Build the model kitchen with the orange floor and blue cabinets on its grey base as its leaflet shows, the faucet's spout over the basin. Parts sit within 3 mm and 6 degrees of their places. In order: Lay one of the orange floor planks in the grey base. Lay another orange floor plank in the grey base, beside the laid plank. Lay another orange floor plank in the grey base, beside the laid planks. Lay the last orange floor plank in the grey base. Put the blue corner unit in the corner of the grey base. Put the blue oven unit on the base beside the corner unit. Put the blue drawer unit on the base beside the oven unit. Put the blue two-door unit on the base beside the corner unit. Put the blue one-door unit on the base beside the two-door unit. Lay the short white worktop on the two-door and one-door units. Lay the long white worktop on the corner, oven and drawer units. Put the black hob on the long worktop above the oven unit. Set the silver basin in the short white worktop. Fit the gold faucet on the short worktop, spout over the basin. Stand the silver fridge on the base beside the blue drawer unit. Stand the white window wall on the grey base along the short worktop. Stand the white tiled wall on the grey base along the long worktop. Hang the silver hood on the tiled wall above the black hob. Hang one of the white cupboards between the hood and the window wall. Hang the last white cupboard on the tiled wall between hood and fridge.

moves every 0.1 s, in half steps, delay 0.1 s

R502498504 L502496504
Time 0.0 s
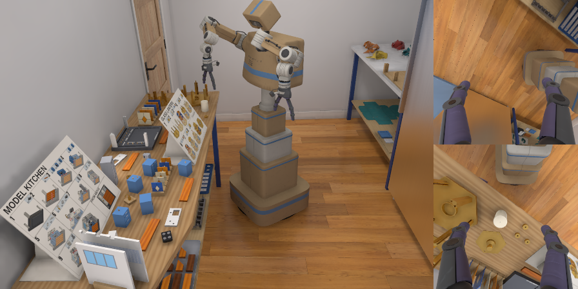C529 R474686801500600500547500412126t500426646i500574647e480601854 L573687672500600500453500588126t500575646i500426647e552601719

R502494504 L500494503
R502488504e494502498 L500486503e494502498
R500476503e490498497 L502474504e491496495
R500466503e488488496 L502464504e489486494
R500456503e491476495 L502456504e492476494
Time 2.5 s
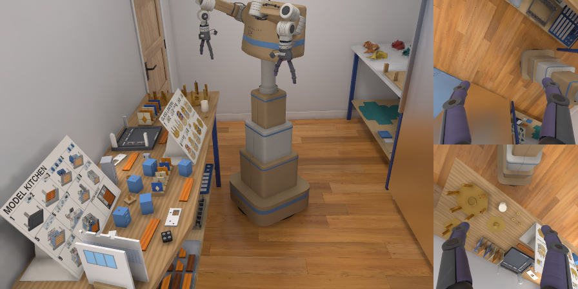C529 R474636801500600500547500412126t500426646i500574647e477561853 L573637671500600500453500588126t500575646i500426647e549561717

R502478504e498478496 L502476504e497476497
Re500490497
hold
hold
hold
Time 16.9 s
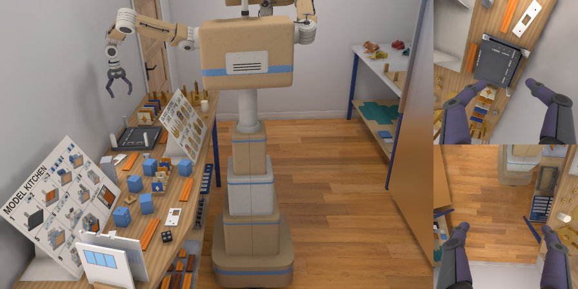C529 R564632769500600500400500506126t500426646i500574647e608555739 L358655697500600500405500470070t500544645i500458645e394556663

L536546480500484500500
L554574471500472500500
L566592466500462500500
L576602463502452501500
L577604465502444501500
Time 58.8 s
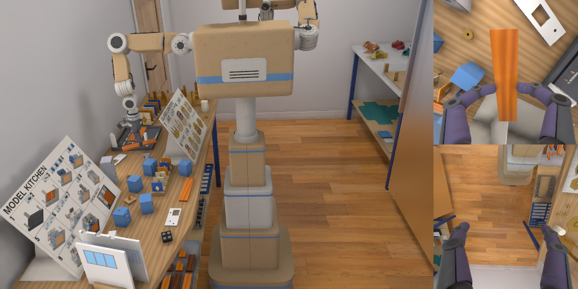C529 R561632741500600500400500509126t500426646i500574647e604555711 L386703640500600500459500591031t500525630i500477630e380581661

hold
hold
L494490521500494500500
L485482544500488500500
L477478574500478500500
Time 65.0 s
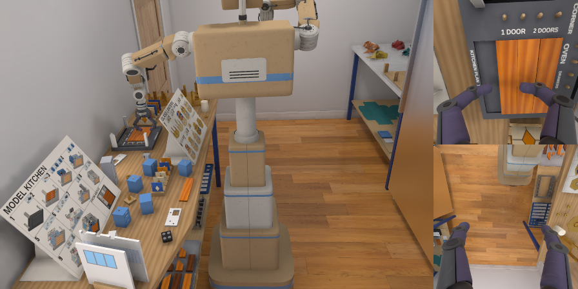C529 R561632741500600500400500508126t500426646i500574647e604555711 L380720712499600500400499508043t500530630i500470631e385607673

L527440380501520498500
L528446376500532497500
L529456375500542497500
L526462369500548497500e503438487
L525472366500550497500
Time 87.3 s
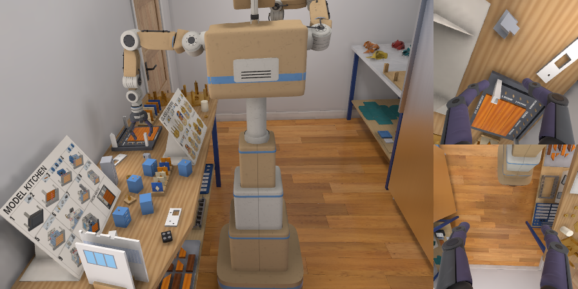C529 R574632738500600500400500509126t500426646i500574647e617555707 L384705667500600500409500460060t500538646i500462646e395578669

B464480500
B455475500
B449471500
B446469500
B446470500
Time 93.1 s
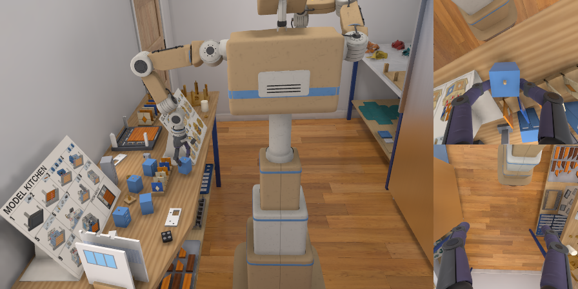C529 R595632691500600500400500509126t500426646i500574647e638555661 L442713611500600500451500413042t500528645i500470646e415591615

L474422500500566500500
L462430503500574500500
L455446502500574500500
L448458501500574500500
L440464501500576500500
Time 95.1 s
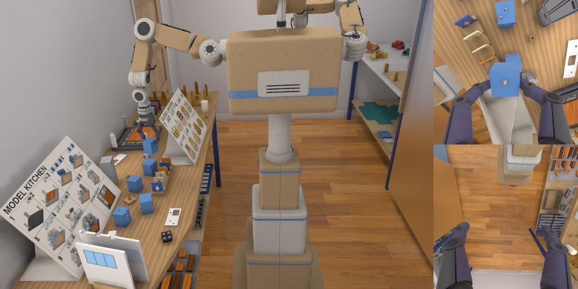C529 R594632693500600500400500509126t500426646i500574647e637555663 L406685615499600500412499547042t500528645i500470646e421563633

B529514499
B534517499
B538519500
B540521500
B543522499
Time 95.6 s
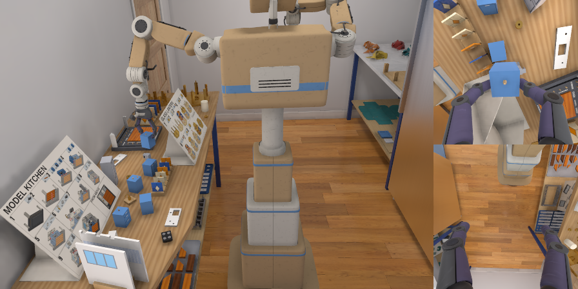C529 R588632709500600500400500509126t500426646i500574647e631555679 L399685632499600500412499547042t500528645i500470646e414563649

B547523499
B548523500
B547524500
B547524499
B545523499
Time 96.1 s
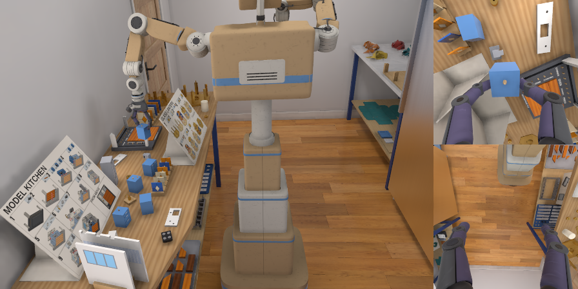C529 R579632734500600500400500509126t500426646i500574647e622555703 L390685657499600500412499547042t500528645i500470646e405563674

L502496494501500498500 B543521499
L504496495 B540520500
L504496495500500500500 B537518500
B533516500
L501496498 B527514499
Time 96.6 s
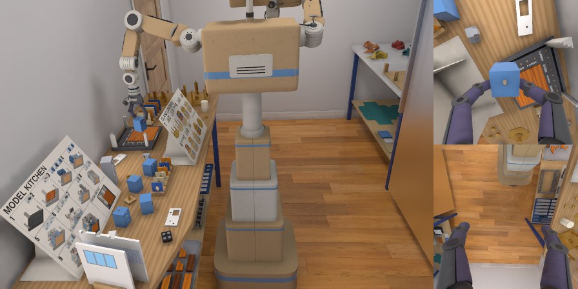C529 R570632756500600500400500510126t500426646i500574647e613555726 L381685680500600500412500547042t500528645i500470646e396563697

B522512499
B516508500
B510505500
hold
hold
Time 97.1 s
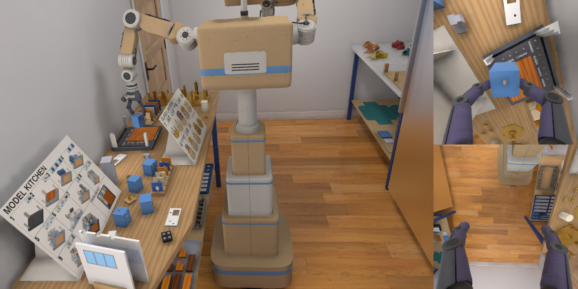C529 R566632767500600500400500510126t500426646i500574647e610555736 L377685691500600500412500548042t500528645i500470646e392563708

hold
hold
hold
hold
hold
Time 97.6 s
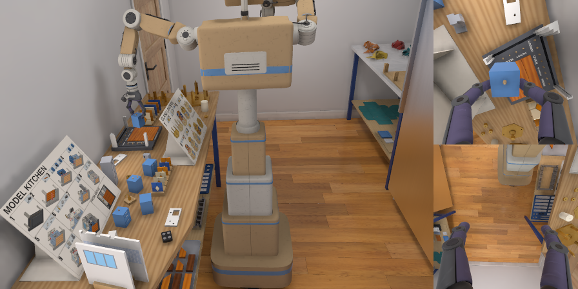C529 R566632767500600500400500510126t500426646i500574647e609555736 L377685691500600500412500548042t500528645i500470646e392563708

hold
L500498497500504500500
L478510498500518500500
L457524499500538500500
L444536499500558500500
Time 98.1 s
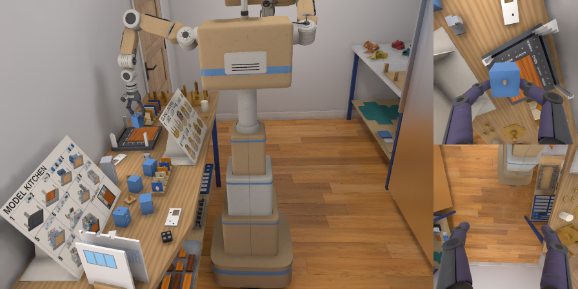C529 R566632767500600500400500510126t500426646i500574647e609555736 L375686691500600500415500552042t500528645i500470646e391564708

L442538499502572501500
L443540498502580501500
L447540496502580501500
L447542496500580503500
L447544496500576503500
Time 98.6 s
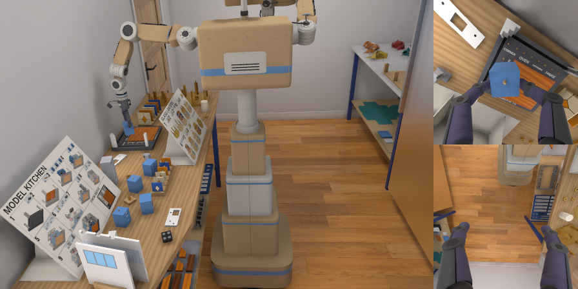C529 R566632767500600500400500510126t500426646i500574647e609555736 L360697692501600500462500592042t500528645i500470646e387577702

L454540496500560503500
L464534497500542503500
L483518496502522501500
L497504497
hold
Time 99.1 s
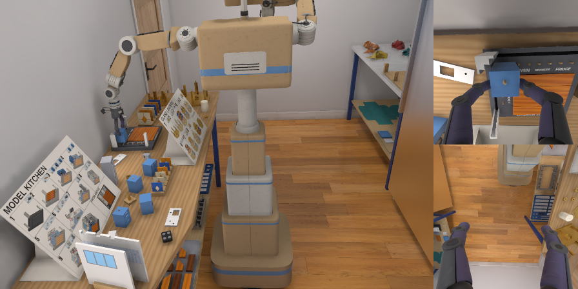C529 R566632767500600500400500510126t500426646i500574647e609555736 L349707691501600500508500600042t500528645i500470646e385590693

hold
hold
hold
hold
L495500493497498503500
L492506491496498505500
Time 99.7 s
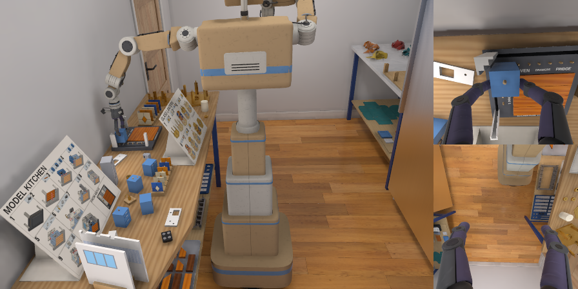C529 R566632767500600500400500510126t500426646i500574647e609555736 L349707691500600501508499600042t500528645i500470646e385590692

L493510492
L499510494
L503510497
L504508498
hold
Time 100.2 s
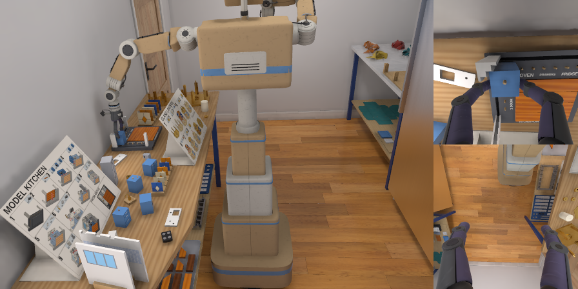C529 R566632767500600500400500510126t500426646i500574647e609555736 L348711690499600499507501600042t500528645i500470646e385594690

L503498497
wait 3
Lt500489497i500518495
Lt500501500i500501500
Lt500502500i500498500
Lt500504500i500496500
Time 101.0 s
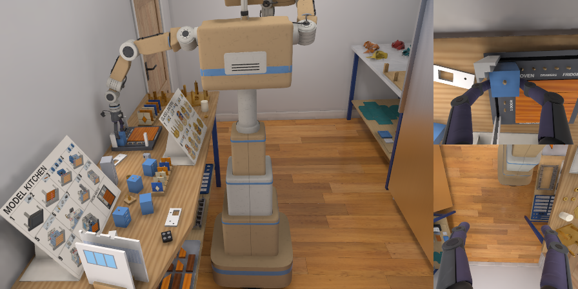C529 R566632767500600500400500510126t500426646i500574647e609555736 L348711690498600499507501600045t500530646i500469646e385595689

hold
hold
Lt500502500
hold
L503484497
L501462498
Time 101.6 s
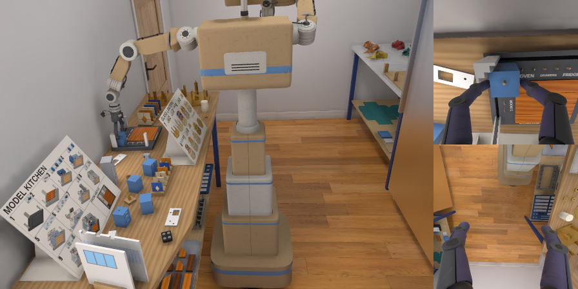C529 R566632767500600500400500510126t500426646i500574647e609555736 L348712690498600499507501600052t500534645i500466646e385595689

L505444497500488500500t500501501
L514442496500466500500
L525452494501444498500t500504500i500496500
L538468494503432497500
L543482494503436497500
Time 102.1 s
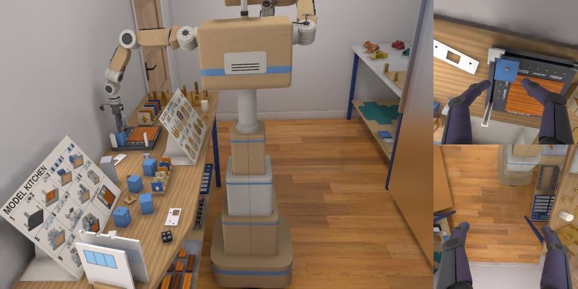C529 R566632767500600500400500510126t500426646i500574647e609555736 L351700690498600499479501598056t500537646i500464646e385584698

L545490492501446498500t500501500
L536494493501464498500
L519496495501484498500
hold
L501498498500500500500
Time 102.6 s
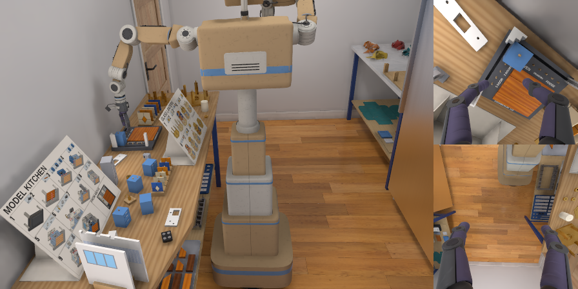C529 R566632767500600500400500510126t500426646i500574647e609555736 L359698689500600500448500585060t500539646i500462646e386579700

hold
hold
L504496498 B497499503
B490496512
B478491525
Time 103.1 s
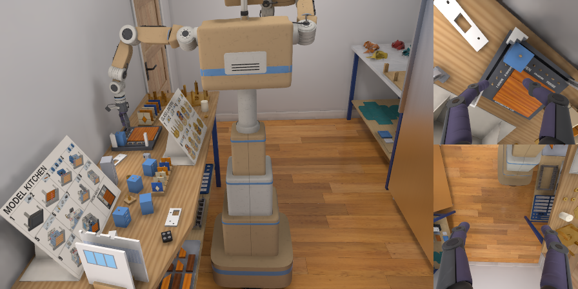C529 R566633767500600500400500509126t500426646i500574647e609555736 L359699688500600500447500585060t500539646i500462646e386579699

B467486538
B457482549
B449478559
B443475566
B439473571
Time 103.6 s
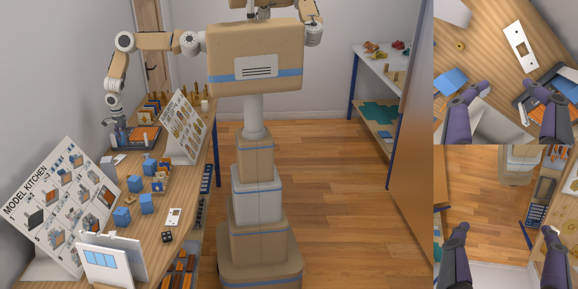C529 R557632750500600500400500492126t500426646i500574647e606555729 L366699638500600500434500575060t500539646i500462646e390579660

B439473571
B439473570
B443475565
B449478559
B459482547
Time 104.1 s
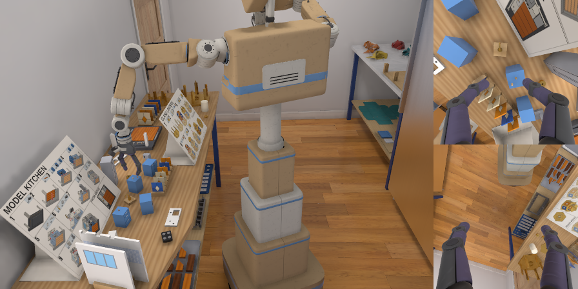C529 R550632724500600500405500468126t500426646i500574647e602555715 L392699569500600500418500557060t500539646i500462646e410579596

R499500504 B469487536
B480492523
B492497510
hold
hold
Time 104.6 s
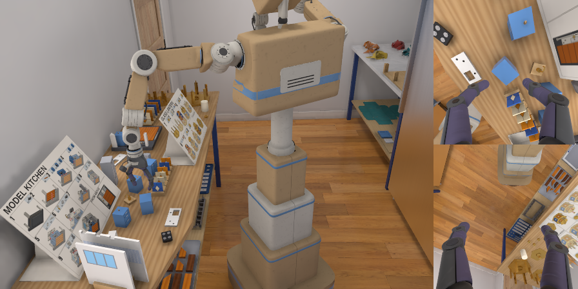C529 R549632714500600500408500460126t500426646i500574647e600555709 L406699545500600500413500549060t500539646i500462646e425579568

hold
hold
hold
hold
hold
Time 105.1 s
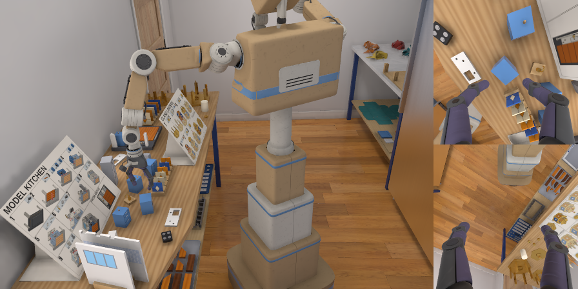C529 R549632715500600500408500460126t500426646i500574647e601555709 L406699545500600500413500549060t500539646i500462646e425579568

L503500500500496500500
L503512500500474500500
L504524498500448500500
L507528498500434500500
L506528499502430501500
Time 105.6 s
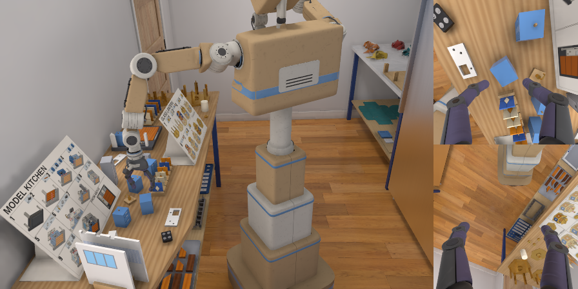C529 R548632715500600500408500460126t500426646i500574647e601555709 L406702545500600500403501526060t500539646i500462646e425581567

L504526501499436502500
L506524502499446502500
L504516501500466500500
L504504498500486500500
hold
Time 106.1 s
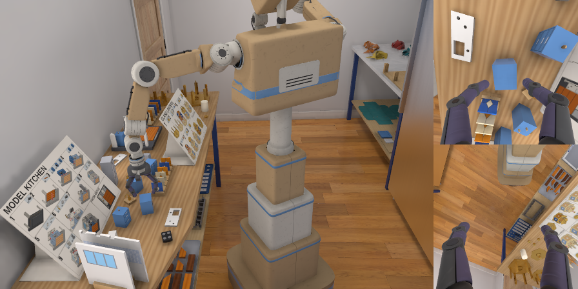C529 R548632715500600500408500460126t500426646i500574647e601555709 L406709546500600500402500482060t500539646i500462646e426587562

hold
L503496500
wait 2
L504516498
L504536498502500501500
L504536498
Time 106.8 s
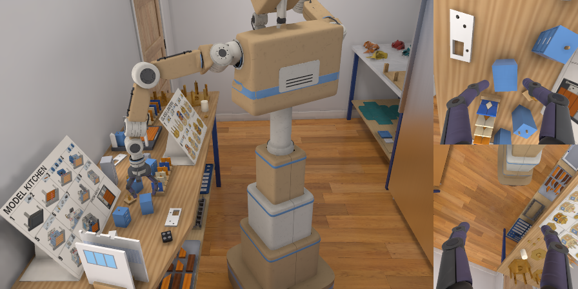C529 R548632715500600500408500460126t500426646i500574647e601555709 L407711546500600500402500481060t500539646i500462646e427588562

L504526498
L504512498
hold
hold
Lt500494500i500506500
